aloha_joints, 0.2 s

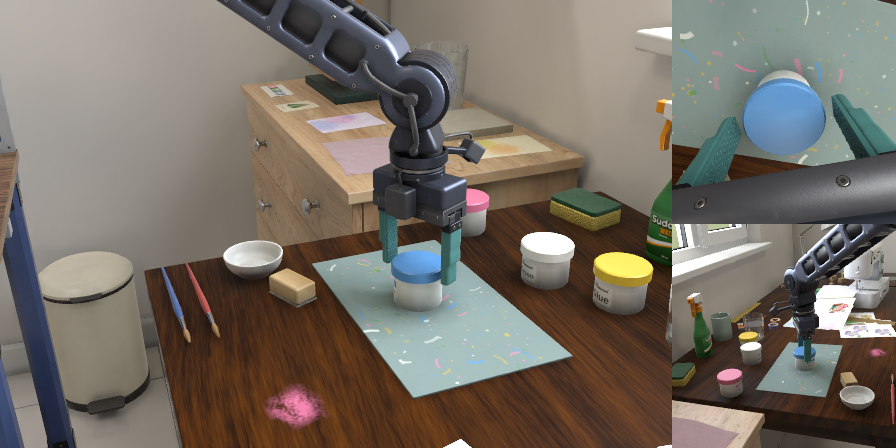R joints -94 61 -34 71 36 57 118, 367 790 58, 0 1 -100, 89 45 1, 84. Camera 1132 435 486, -87 28 -40, 32 95 -3
[-1.638, 1.071, -0.600, 1.245, 0.627, 1.001, 2.060, 0.76]

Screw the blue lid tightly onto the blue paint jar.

[-1.639, 1.062, -0.601, 1.246, 0.622, 1.008, 2.054, 0.76]
